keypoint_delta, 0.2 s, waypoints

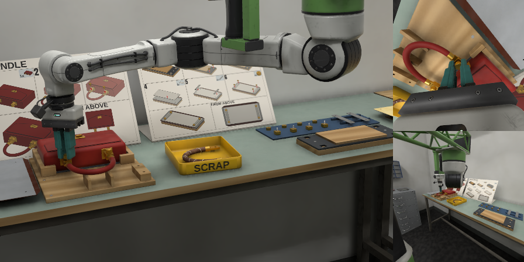R -352 503 1545, 0 100 0, -96 0 29, 14. Base. Camera 563, -1 28 96, 100 4 0

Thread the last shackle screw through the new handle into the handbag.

R500500500501501481498501517 B500500500
